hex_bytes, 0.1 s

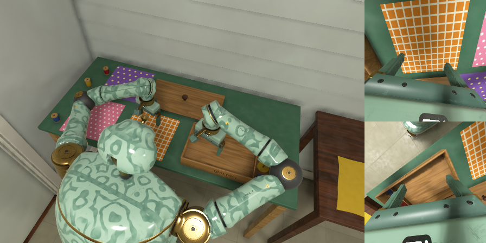R 124 836 499, 0 100 0, -78 0 62, 102. L -136 921 703, 0 100 0, -78 0 62, 102. Base. Camera 1035, 2 80 60, 100 -3 0

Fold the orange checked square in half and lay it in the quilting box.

8088A28438038048E419A8338437F47FF7FC8DE19E800800800
